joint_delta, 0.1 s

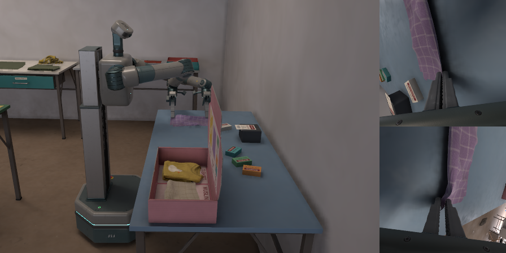R joints 98 -19 -117 96 -71 101 108, 397 34 22, 2 -69 -72, 1 -72 69, 11. L joints 68 38 -75 95 -79 57 -132, 633 50 21, 1 -69 -72, -2 72 -69, 2. Torso joints 620. Base. Camera 405 -2135 752, 5 94 -34, 100 -4 3

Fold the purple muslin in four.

R499496498495501502499495 L499501501499502500497502 B500500500
